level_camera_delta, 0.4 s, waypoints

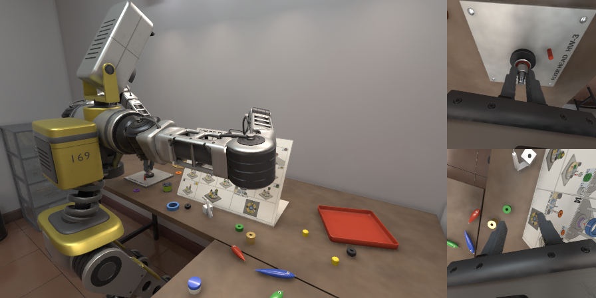R 71 306 675, -17 98 1, 8 0 100, 54. L -358 400 1024, -24 94 24, -70 0 -71, 17. Base. Camera 453, 0 28 96, 100 -1 0

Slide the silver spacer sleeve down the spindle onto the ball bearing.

R500500500 L500504500500500500483 B500500500
